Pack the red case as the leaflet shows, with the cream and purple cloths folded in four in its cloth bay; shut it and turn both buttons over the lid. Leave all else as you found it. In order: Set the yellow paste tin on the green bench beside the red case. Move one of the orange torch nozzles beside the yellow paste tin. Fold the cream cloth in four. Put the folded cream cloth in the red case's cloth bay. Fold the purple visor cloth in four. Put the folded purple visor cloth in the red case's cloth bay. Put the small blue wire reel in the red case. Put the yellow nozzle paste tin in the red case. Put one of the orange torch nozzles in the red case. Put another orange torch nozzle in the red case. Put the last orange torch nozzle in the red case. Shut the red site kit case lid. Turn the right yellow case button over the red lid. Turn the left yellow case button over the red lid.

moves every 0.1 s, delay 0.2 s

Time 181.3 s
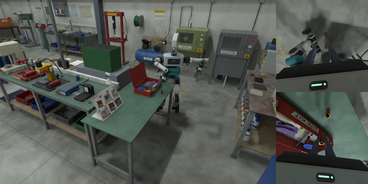C530 R566774770449586495509499400021e564711839 L723771838471595506480500402050e782723896

R465500517500518500500
R466509515501518501500e490504503
R468516514501517500500
R473525513501516500500
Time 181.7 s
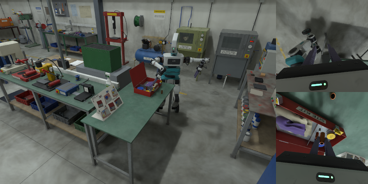C530 R551770778451587508482499402021e556709842 L723771838471595506480500402050e782723896

R477531511500513500500
R485530507500508500500
R493524503500504500500
R499513501
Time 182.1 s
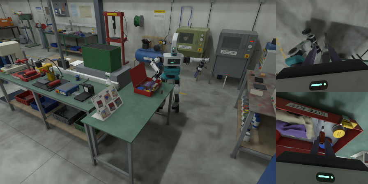C530 R539782783454587520461500408021e553714843 L723771838471596506480500402050e782722896

hold
hold
hold
R500504499
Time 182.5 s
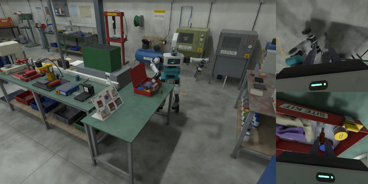C530 R539787784454586521459500409021e552718842 L723771838471596506480500402050e782722896

R500507498
R501509498
R501509500
R500511500
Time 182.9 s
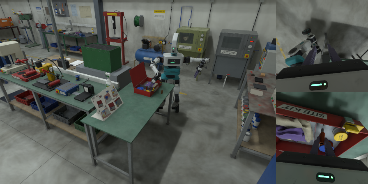C530 R539789783455587521459500409021e553719842 L723771838471596506480500402050e782722896

R500514498
R501515498
R501514498
R501509498
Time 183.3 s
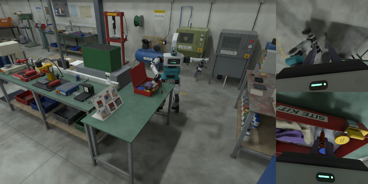C530 R539795784454586522458501409021e554722841 L723771838471596506480500402050e782722896

hold
hold
R501502497499500500510
R501502497499500500508
hold
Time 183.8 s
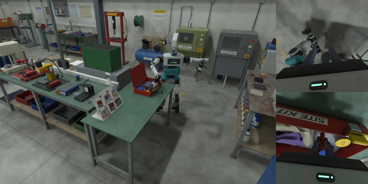C530 R539797784454586522458501409021e554723841 L723771838471596506480500402050e782722896

hold
hold
hold
R500493501
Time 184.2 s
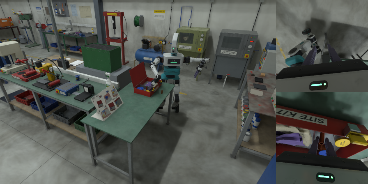C530 R539797783454586521458500409029e554723841 L723771838471596506480500402050e782722896

R500481500
R503471499500500499500
R508465499499500498500
R520470496497499494500
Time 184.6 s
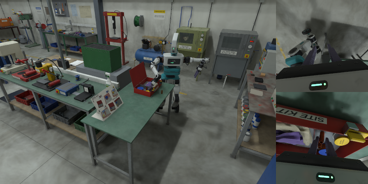C530 R539794783454586521459500409029e554721842 L723771838471596506480500402050e782722896

R536481492495499489500
R547492488494500486514
R551497485493500485500
R551499483493499485500
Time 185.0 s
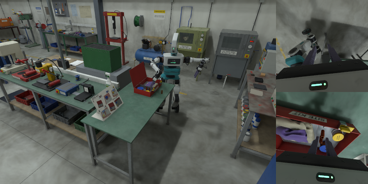C530 R548781781462591516459499409029e553715843 L723771838471596506480500402050e782722896

R551498482493499485500
R549498482494500485500
R546498483495501486500
R537505487496501489500
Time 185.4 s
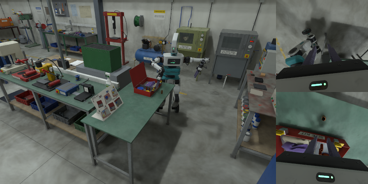C530 R570780774483598506460499408043e556715841 L723771838471596506480500402050e782722896

R523516492498501493500
R511517496499500496500
R504509499
hold
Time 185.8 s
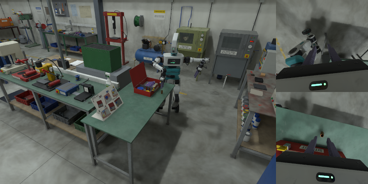C530 R586783768499600501458500409043e561717839 L723771838471596506480500402050e782722896

R500500500
hold
R500507500
R498517500
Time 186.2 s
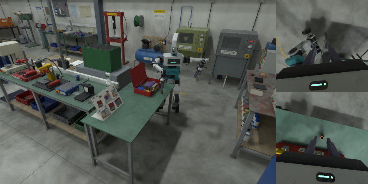C530 R587785768501600500459500409043e561719839 L723771838471596506480500402050e782722896

R497524500
R498523499
R499521499499501500500
R500520500
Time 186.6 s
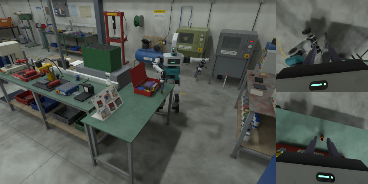C530 R586791768501600500459500409043e561722839 L723771838471596506480500402050e782722896

R500516501
R500508500
hold
hold
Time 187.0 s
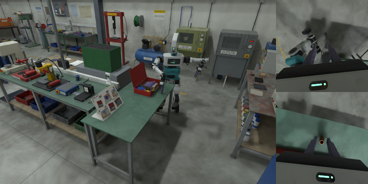C530 R586800768501600499458500409043e560726839 L723771838471596506480500402050e782722896

R500500500500500500460
R500500500500500500460
R500500500500500500460
R500499500500500500460
hold
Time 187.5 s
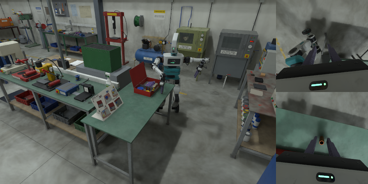C530 R586800768501600499458500409029e560726839 L723771838471596506480500402050e782722896

hold
R499493500
R498480501
R490470504
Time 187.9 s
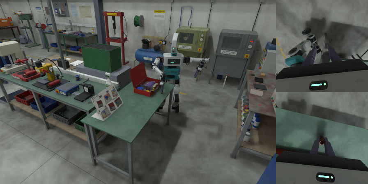C530 R586800768501600499458500409021e560726839 L723771838471596506480500402050e782722896

R476468508
R465468510
R461466509500499500500e474479515
R459468509e477482514
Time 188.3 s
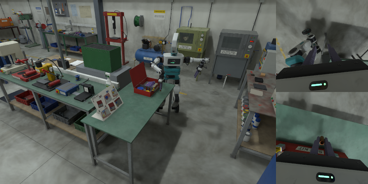C530 R579788770501600499458499409021e555721841 L723771838471595506480500402050e782722896

R456475510
R457493510501499500500
R463516510
R474530509
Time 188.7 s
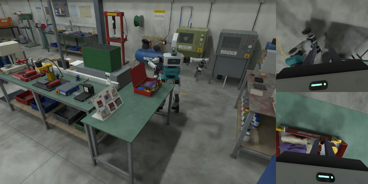C530 R560775774501600498459499409021e544714848 L723771838471595506480500402050e782722896

R486531505
R495521501
R499509500
hold
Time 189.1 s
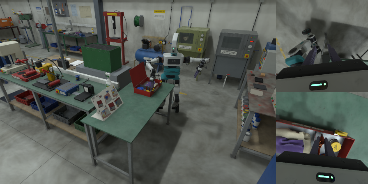C530 R551787778501600499460500408021e537718852 L723771838471596506480500402050e782722896

hold
hold
R500503500
R501507500
R500509500
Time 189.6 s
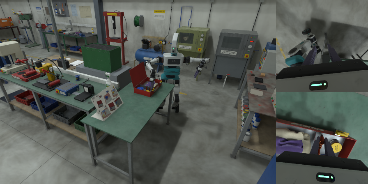C530 R551788777501600499460499408021e537719852 L723771838471596506480500402050e782722896

R500509500
R500510500
R500512500
R500514500
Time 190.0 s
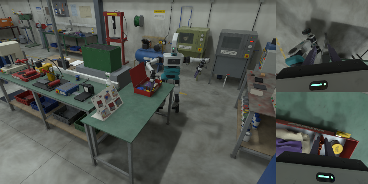C530 R551792777501600499460499408021e537721852 L723771838471596506480500402050e782722896

R500514500
R500508500
R500502500
hold
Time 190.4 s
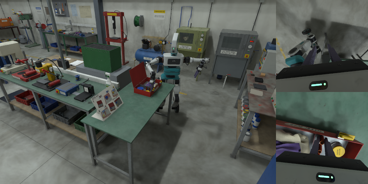C530 R551798777501600499460500408021e537723852 L723771838471596506480500402050e782722896

hold
R500500500500500500510
R500500500500500500509
hold
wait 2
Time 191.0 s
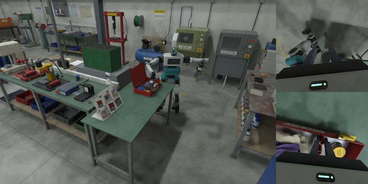C530 R551798777501600499460499408022e537724852 L723771838471596506480500402050e782722896

hold
R500493500
R500480500
R499466500500499501500
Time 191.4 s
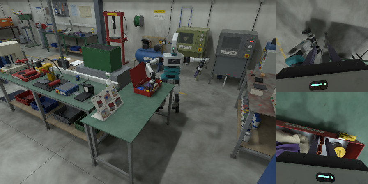C530 R551797777501600499460499408030e537723852 L723771838471596506480500402050e782722896

R499457502500497502500
R498452503499493504500
R496449505498489506500
R495448507497486507500
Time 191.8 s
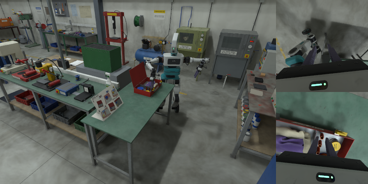C530 R551782778498600499463498407030e536718852 L723771838471596506480500402050e782722896

R495447508496485508500
R494448508496485508500
R492448508495485507500e494476513
R489449509494485507500
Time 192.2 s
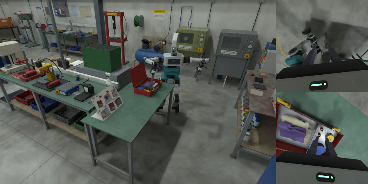C530 R548759781488599491484489402030e534708856 L723771838471596506480500402050e782722896

R486449510493486507500
R484450510493487507500
R481452511492488507500
R478453512492488506500
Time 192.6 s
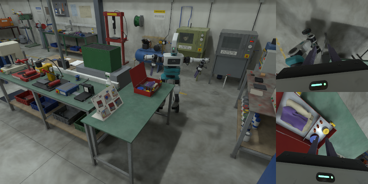C530 R543736785481596478508479403030e530699864 L723771838471595506480500402050e782722896

R476454513491488505500
R474457514491489504500
R471460516490489504500
R468465520490488503500
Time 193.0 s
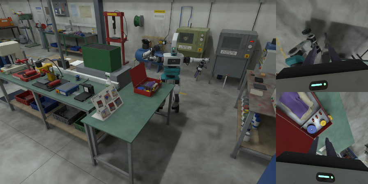C530 R532714791479589460529467410030e523695876 L723771838471595506480500402050e782722896

R466472525490487502500
R465482530491486501500
R465492533492486500500
R466501534493486499500
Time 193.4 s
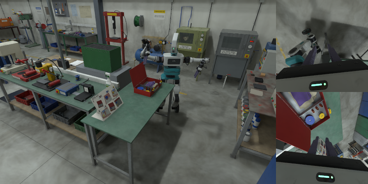C530 R520702800484582445545456422030e516698887 L723771838471595506480500402050e782722896

R467509535494487497500
R469515536495488497500
R470519536496489497500
R471522535497489496500
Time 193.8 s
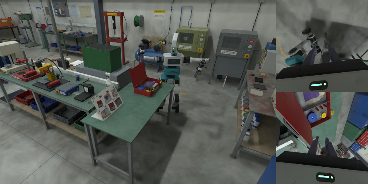C530 R505703816498575434558447438030e509711903 L723771838471595506480500402050e782722896

R472524535497488496500
R473526533497488496500
R474529529497489496500e502519515
R480530520498491496500e502517511
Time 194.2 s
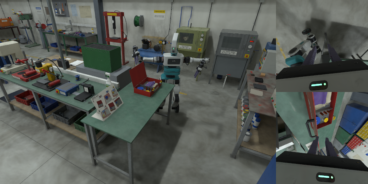C530 R492713832514571431565441453030e508723916 L723771838471595506480500402050e782722896

R489529507499494497500e502513508
R496522499500496499500
R499509498
hold
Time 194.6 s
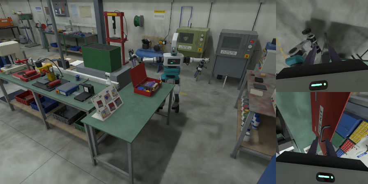C530 R485726838527567431567436463030e508731922 L723771838471596506480500402050e782722896

hold
hold
R503508492
R506516485
R507518483
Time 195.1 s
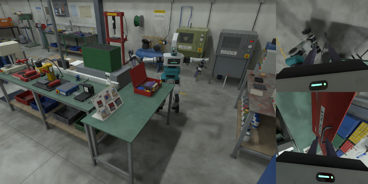C530 R485726838527567431567436463030e508731922 L723771838471596506480500402050e782722896

R506515485499501500495
R504510491
R502504497500500500500
hold
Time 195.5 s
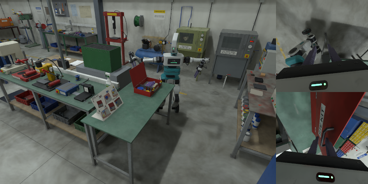C530 R488733831527567431567436463030e509733924 L723771838471596506480500402050e782722896

R500500500500500500495
hold
R500500500500500500495
hold
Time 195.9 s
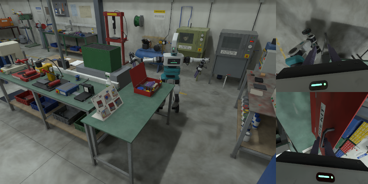C530 R488734830527567431567436463020e509733924 L723771838471596506480500402050e782722896

R501499499500500500495
R512495494501500502500
R524491487503500505497
R536489480504500507500
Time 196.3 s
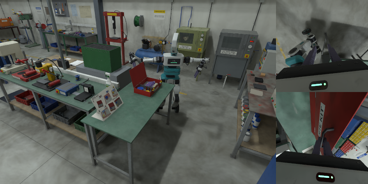C530 R489734830527567431567436463012e509733924 L723771838471595506480500402050e782722896

R543490477504500508497
R545495476505500508497
R545499476505499508505
R545505476504499508500
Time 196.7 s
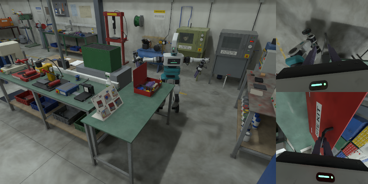C530 R502730823519573434573445460012e508730921 L723771838471596506480500402050e782722896

R544509476504500508500
R542514478504500508500
R541518478504499507500
R539523480505499507500
